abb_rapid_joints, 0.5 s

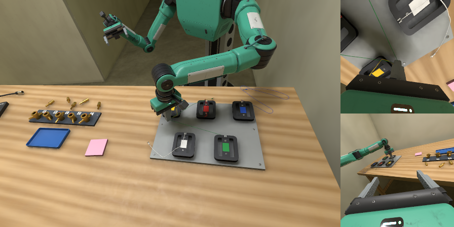R joints 25 28 8 114 -85 77 -26, 574 -230 185, 40 90 -16, 90 -42 -15, 110. L joints 84 40 -79 68 -94 91 -74, 735 333 49, 3 -8 -100, 98 -19 5, 0. Torso joints 497. Camera 1005 723 586, -40 -55 -74, -71 70 -13
T_ROB_R: MoveAbsJ [25.1,28.5,7.6,114.2,-85.4,77.3,-26.0], vmax, fine, tool0;
T_ROB_R: g_MoveTo 110.0;
T_ROB_L: MoveAbsJ [84.2,40.5,-78.8,67.9,-94.1,91.3,-74.4], vmax, fine, tool0;
T_ROB_L: g_MoveTo 0.0;
Set_torso [496.7];

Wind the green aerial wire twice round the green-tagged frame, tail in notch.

T_ROB_R: MoveAbsJ [25.0,28.5,7.7,114.1,-85.4,77.4,-26.1], vmax, fine, tool0;
T_ROB_L: MoveAbsJ [85.7,33.4,-77.8,48.4,-94.7,88.2,-77.4], vmax, fine, tool0;
